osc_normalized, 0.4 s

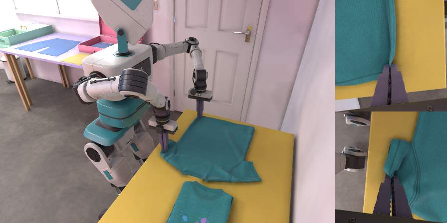R 311 -74 17, 4 0 -100, 100 3 4, 4. L 358 280 15, 4 0 -100, -100 -3 -4, 3. Base. Camera 752 -856 811, -40 74 -54, 88 47 -1

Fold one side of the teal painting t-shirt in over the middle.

[0.050, 0.000, 0.162, 0.005, 0.102, -0.002, 0.96, 0.019, 0.004, 0.090, -0.002, 0.120, 0.002, 0.99, 0.000, 0.000, 0.000]
